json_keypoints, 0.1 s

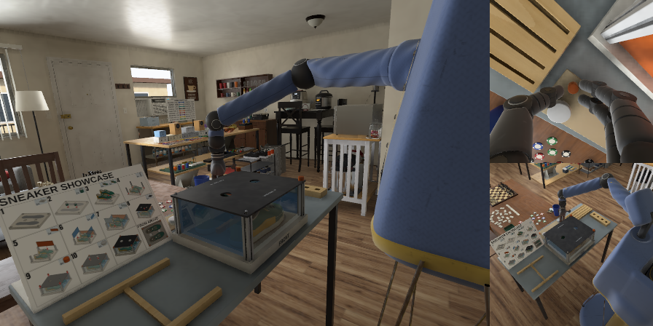R 931 -210 42, -2 3 -100, -62 78 3, 26, tips 0 -25 176, 15 23 178, -15 23 178. Base. Camera 55 610 476, 64 -74 -23, -76 -65 -4
{"arm": {"points": [933.1, -213.8, 161.8, 945.2, -228.1, 41.1, 917.0, -192.4, 42.6], "thumb": [0.0, -24.7, 176.3], "index": [15.2, 23.2, 178.1], "middle": [-15.2, 23.5, 177.9]}, "base": [0.0, 0.0, 0.000]}

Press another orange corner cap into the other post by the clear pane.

{"arm": {"points": [932.9, -213.5, 147.4, 945.2, -227.8, 26.8, 917.1, -192.3, 28.2], "thumb": [0.0, -25.3, 177.0], "index": [15.2, 24.0, 177.9], "middle": [-15.2, 23.3, 177.8]}}
